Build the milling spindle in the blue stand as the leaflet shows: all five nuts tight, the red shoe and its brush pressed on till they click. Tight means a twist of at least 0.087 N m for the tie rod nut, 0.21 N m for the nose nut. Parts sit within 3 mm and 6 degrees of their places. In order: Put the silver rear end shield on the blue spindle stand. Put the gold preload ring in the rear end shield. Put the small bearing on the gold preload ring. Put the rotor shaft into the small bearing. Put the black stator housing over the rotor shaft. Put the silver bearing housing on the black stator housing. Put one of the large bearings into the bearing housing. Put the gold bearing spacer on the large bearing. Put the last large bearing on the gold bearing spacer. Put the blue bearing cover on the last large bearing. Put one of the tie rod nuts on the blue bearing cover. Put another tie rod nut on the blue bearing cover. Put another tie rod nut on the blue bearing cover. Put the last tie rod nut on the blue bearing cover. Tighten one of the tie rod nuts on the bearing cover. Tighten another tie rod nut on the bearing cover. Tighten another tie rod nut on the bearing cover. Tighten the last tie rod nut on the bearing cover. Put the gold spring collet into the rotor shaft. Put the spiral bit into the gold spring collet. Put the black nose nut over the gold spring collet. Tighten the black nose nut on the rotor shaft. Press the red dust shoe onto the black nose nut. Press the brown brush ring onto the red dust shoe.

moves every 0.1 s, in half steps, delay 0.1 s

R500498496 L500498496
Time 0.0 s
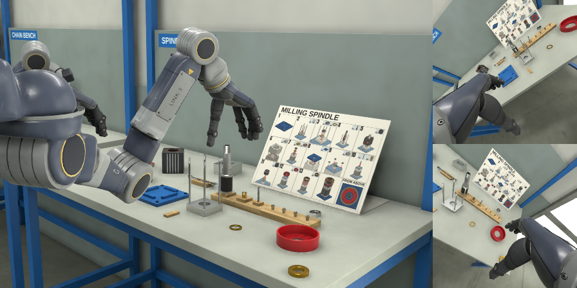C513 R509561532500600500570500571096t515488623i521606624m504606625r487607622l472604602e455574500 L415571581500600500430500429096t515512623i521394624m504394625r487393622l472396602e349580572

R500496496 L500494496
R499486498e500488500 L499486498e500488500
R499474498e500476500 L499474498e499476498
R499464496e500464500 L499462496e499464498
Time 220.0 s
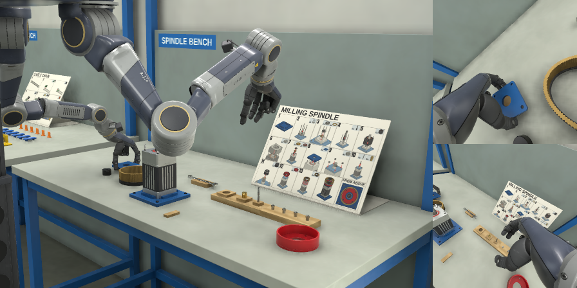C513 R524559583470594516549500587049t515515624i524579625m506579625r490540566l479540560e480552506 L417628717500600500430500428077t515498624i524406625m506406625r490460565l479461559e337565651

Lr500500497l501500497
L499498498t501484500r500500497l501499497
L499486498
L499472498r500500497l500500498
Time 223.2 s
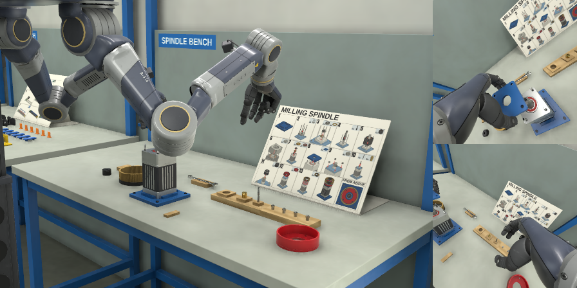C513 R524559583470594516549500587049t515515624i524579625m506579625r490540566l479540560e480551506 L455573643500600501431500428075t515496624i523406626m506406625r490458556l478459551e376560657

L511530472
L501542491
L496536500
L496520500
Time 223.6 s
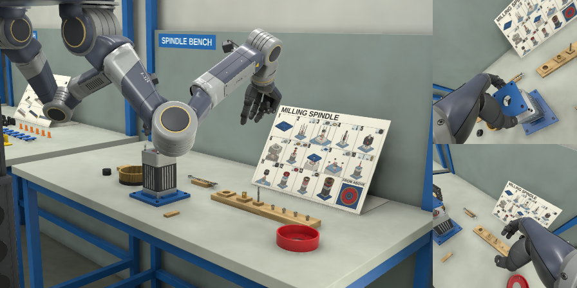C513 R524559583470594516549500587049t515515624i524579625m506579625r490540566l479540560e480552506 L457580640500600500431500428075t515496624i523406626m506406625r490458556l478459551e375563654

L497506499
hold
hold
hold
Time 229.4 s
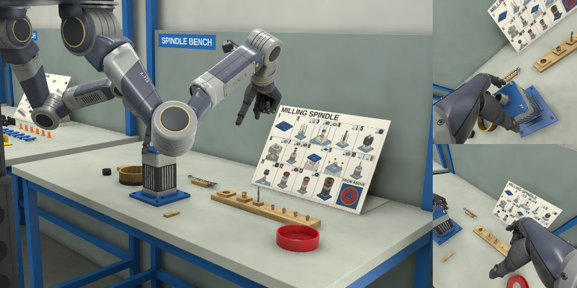C513 R524559583470594516549500587065t515491624i515598626m506543575r490540566l479540560e480552507 L457593640500600500430500428096t515508624i524398626m506398625r490460566l479460559e369567650

R521560526493510488500t500513500i500493499 L466456534495504498500
R528578534490514485500t500513500i500492499 L448462556493506494500e437502509
R529586538487514483500t500514500i500489500 L436466569491508493500
R531586537489514483500t500513500i500488500 L430468571492508495500
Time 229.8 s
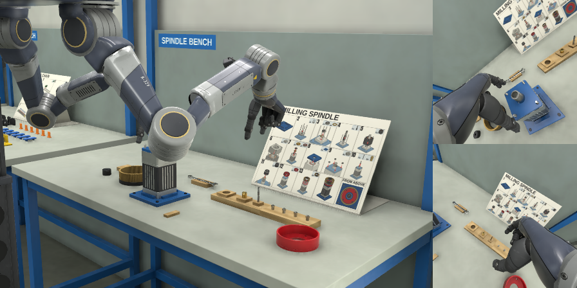C513 R530574589479597512556502583040t515510624i515586625m506543574r490540566l479540560e477557511 L449584649503600496428500431096t515508624i524398626m506398625r490460566l479460559e357567652

R534588539489516483500t500511500i500488500e495518526 L430468571492508495500
R535590536489516483500t500509500i500488500e498514529 L432468570491508493500
R534590534489514483500t500508500i500488500e497514533 L434468569491508493500
R532590535489514483500t500499500i500497500e499514537 L434468569493508494500
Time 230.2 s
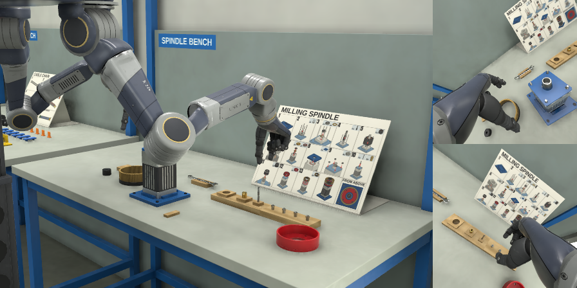C513 R539594597492600505565501576019t515524624i515571626m506543574r490540566l479540560e477560518 L435577664508599489423499436096t515508624i524398626m506398625r490460566l479460559e342567649

R522586526493510486500t500505499i500493499m500500498r500500498l500500499e497514531 L433468572492508495500
R510578515496506491500t500503500i500498500m500501500r499500500l500499500e491514522 L433468572491508493500
R502566506t500503499i500495499m500500499 L432468570491508493500
R500550500t500499500i499500500m500500501r500500501 L432468568492508495500
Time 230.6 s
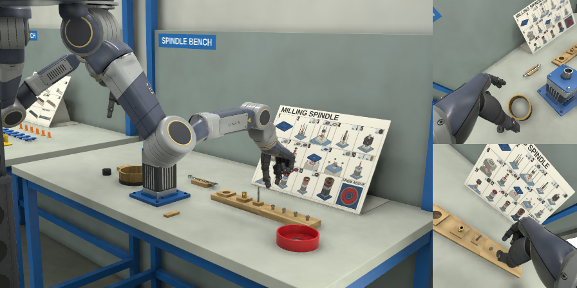C513 R543610602499600500569500572012t515527624i516565625m506544573r490540565l479539559e476562522 L423571678511598483420499440096t515508624i524398626m506398625r490460566l479460559e335565650

R499530496t500501500i500498500 L433468568492508495500e467468525
Rt500505499i500495499m500500499r500500498l500501499 L436468569491506493500e469466526
Rt500500501i500501500m500500501r500501500l500501500 L437468566491506493500e476468526
Rt500500501r500500501 L441472560493508494500e482468526
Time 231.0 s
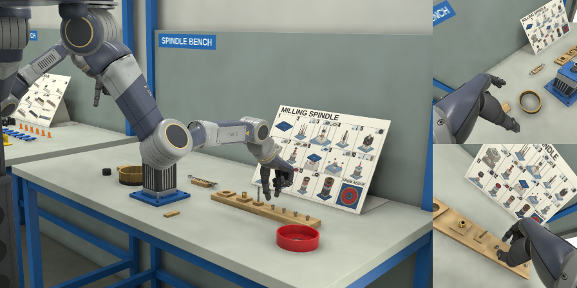C513 R543618602500600500569500572008t515530623i515562625m506544573r490540565l479539559e474564523 L407563695516596475416499445096t515508624i524398626m506398625r490460566l479460559e326557655

Rm500500501r500500501l500500501 L454478549494506496500
L466484534495504498500
L481490518
hold
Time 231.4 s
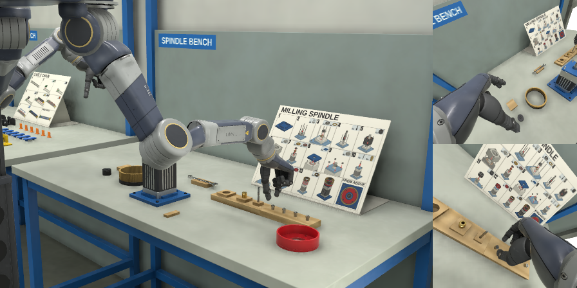C513 R543617602500600500569499572011t515529625i515565625m506544575r490540566l478539560e474564523 L398559704517594470414500449096t515508624i524398626m506398625r490460566l479460559e324553658

hold
hold
hold
hold
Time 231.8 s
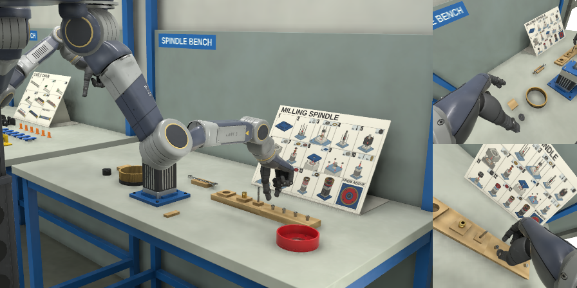C513 R543617602500600500569500572011t515529625i515565625m506544574r490540566l478539560e474564523 L398559705517594470414500449096t515508624i524398626m506398625r490460566l479460559e324553659

R500498500 L500500496
L502500495
hold
hold
hold
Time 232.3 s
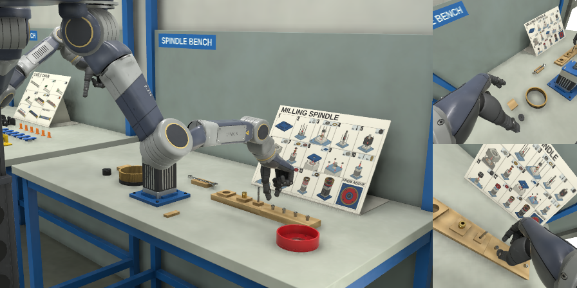C513 R543617602500600500569500572011t515529625i515565625m506544574r490540566l478539560e474564524 L398559705517594470414500449096t515508624i524398626m506398625r490460566l479460559e324553659

R499500498500508500500
R499500498500518500500
R499502498500524500500
R499504498500530500500
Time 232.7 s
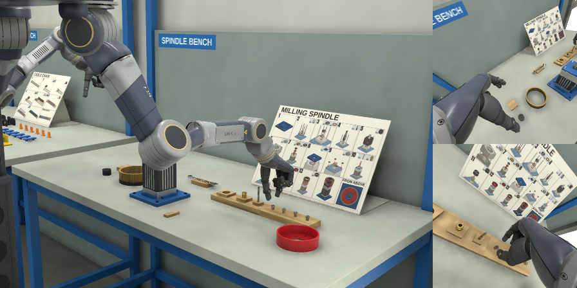C513 R544618602500600500577500564011t515529625i515565625m506544574r490540566l478539560e473565525 L398559705517594470414500449096t515508624i524398626m506398625r490460566l479460559e324553659

R499504498500534500500
R499504498500534500500
R499504498500534500500
R499504498498532501500
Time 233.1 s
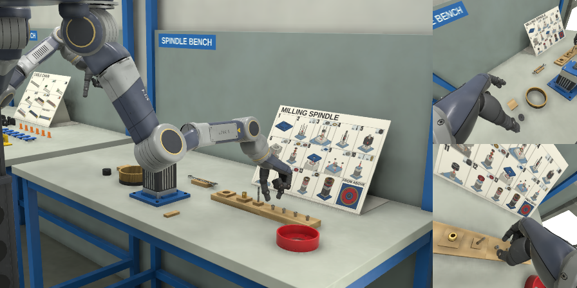C513 R544619602500600500589500545011t515529625i515565625m506544574r490540566l478539560e470567528 L398559705517594470414500449096t515508624i524398626m506398625r490460566l479460559e324553659

R499512498497526499500
R499520498499520498500e502500512
R497526499500512500500
R499524498
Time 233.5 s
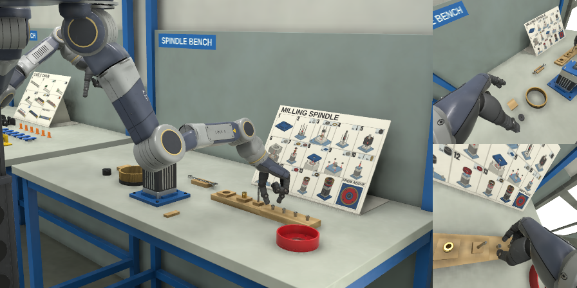C513 R544622602500600500596500528011t515529625i515565625m506544574r490540566l478539560e470568531 L398559705517594470414500449096t515508624i524398626m506398625r490460566l479460559e324553659

R499516498
R499504498
hold
Rt500506500i500497501
hold
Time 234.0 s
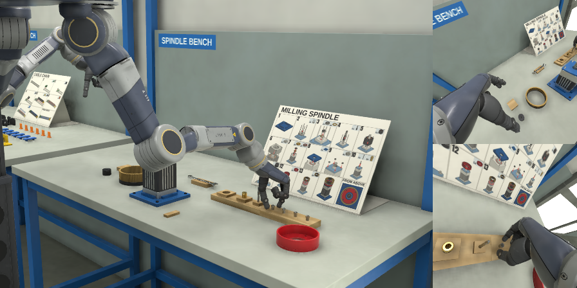C513 R544625602500600500596500527011t515529625i515565625m506544574r490540566l478539560e470568532 L398559705517594470414500449096t515508624i524398626m506398625r490460566l479460559e324553659

Rt499506500i500495500
Rt500506500i501493500
Rt500505500i501493500
Rt500506500i501493500
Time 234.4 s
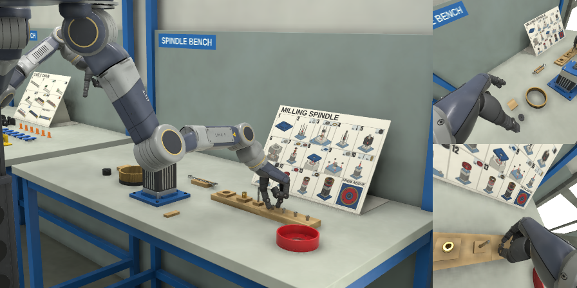C513 R544625602500600500596500527002t515535625i516560626m506543574r490540566l478539560e470568532 L398559705517594470414500449096t515508624i524398626m506398625r490460566l479460559e324553659

Rt500504498i500496498
Rt501508497i501492497m500500498r500500498l501500498
Rt501511495i502489495m500500497r500500497
Rm500500497r500500497l501500497
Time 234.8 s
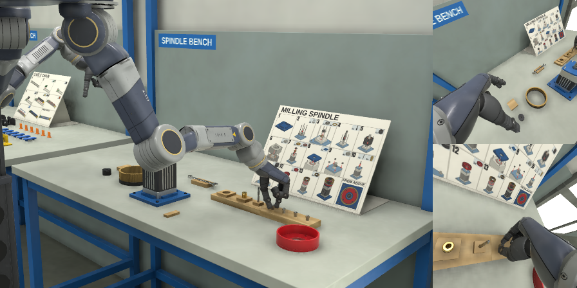C513 R544625602500600500596500527000t515537625i516558626m506544573r490540565l479539559e470568532 L398559705517594470414500449096t515508624i524398626m506398625r490460566l479460559e324553659

Rt501511496i502489496m500500497r500500497
Rm500500497r500500497l501500497
Rt502511497m500500497r500500497
R499496498
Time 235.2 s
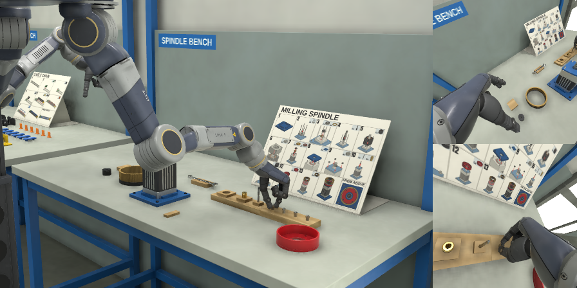C513 R544625602500600500596500527000t515537624i516557625m506544570r490540562l479539556e470568532 L398559705517594470414500449096t515508624i524398626m506398625r490460566l479460559e324553659

R499482498m500500497r500500497l500500498
R499462498
R499446498
R499438498m500500497r500501498l500501498
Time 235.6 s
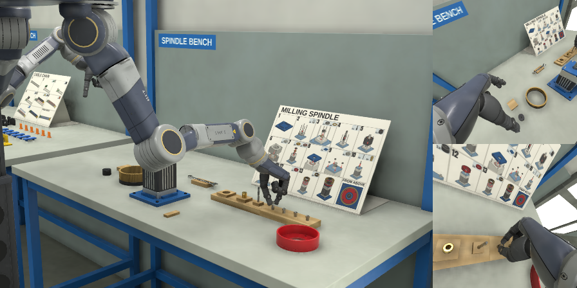C513 R544620602500600500596500527000t515537624i516557625m506544567r490540559l479540553e470568531 L398559705517594470414499449096t515508624i524398626m506398625r490460566l479460559e324553659

R499444498
R499458498
R499478498m500501498r499501499l500501499
hold
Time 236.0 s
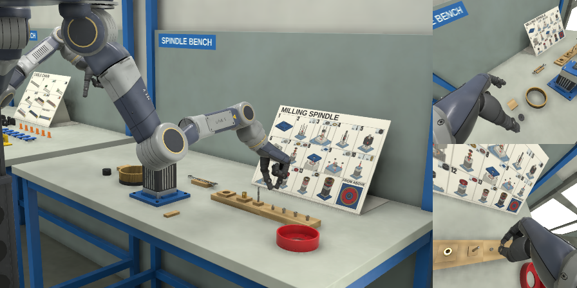C513 R544609602500600500596500527000t515537624i516557625m507544564r490541557l479541552e472567531 L398559705517594470414500449096t515508624i524398626m506398625r490460566l479460559e324553659

hold
Rr500502499
R496498500e507496497
R476490511500496500500
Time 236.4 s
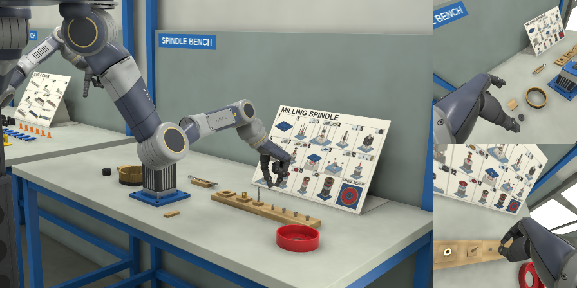C513 R544609602500600500596500527000t515537624i516557625m507545563r490542556l478541551e472567531 L398559705517594470414499449096t515508624i524398626m506398625r490460566l479460559e324553659

R455482523500492500500
R432474536500488500500
R416468544500486500500
R411466548500484500500e492506512
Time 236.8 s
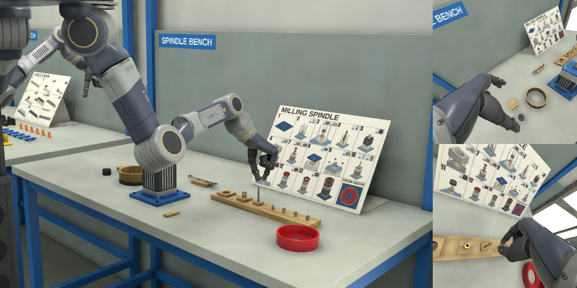C513 R530604610500600500594500535000t515537624i516557625m507545563r490543556l478541551e469569532 L398559705517594470414499449096t515508624i524398626m506398625r490460566l479460559e324553659

R409466549500484500500e497502514
R409466549501484502500e501500519
R409466549501484502500e505498524
R411466548500486500500e509496529
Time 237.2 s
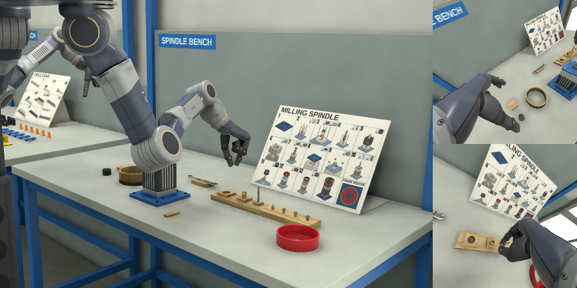C513 R510596621500600500589500546000t515537624i516557625m507545563r490543556l478541551e468569535 L398559705517594470414500449096t515508624i524398626m506398625r490460566l479460559e324553659

R411466548500486500500e513494536
R409466549501484502500e515490541
R409466549501484502500e518486547
R411464548500484500500
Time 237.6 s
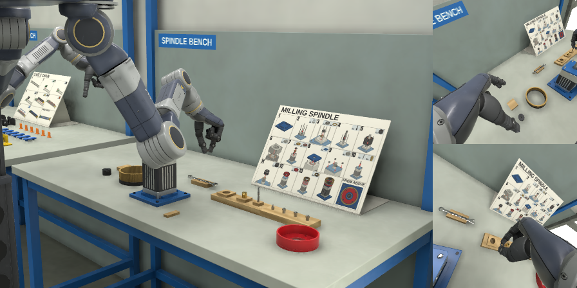C513 R491589632500600500583500556000t515537624i516557625m507545563r490543556l478541551e471567544 L398559705517594470414500449096t515508624i524398626m506398625r490460566l479460559e324553659

R411464548500484500500
R411466548501484502500
R411466546501484502500
R411466546500484500500e506470573
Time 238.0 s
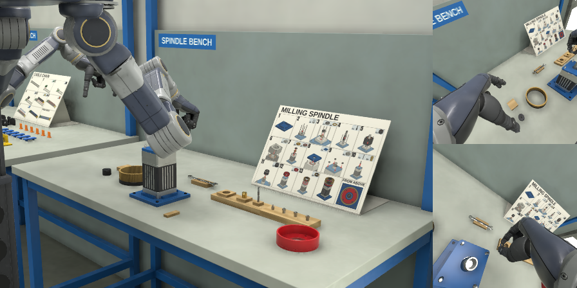C513 R471581643500600500576500565000t515537624i516557625m507545563r490543556l478541551e473564557 L398559705517594470414499449096t515508624i524398626m506398625r490460566l479460559e324553659

R416472544500486500500e503470571
R439500531501490502500
R466530517501494502500
R486544503
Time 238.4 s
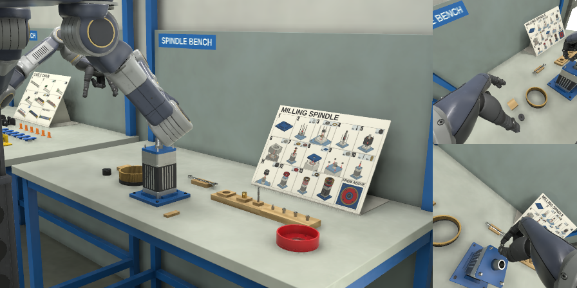C513 R457581651500600499570500571000t515537624i516557625m507545563r490543556l478541551e472561567 L398559705517594470414500449096t515508624i524398626m506398625r490460566l479460559e324553659

R497540497
R500522496
R501506497
hold
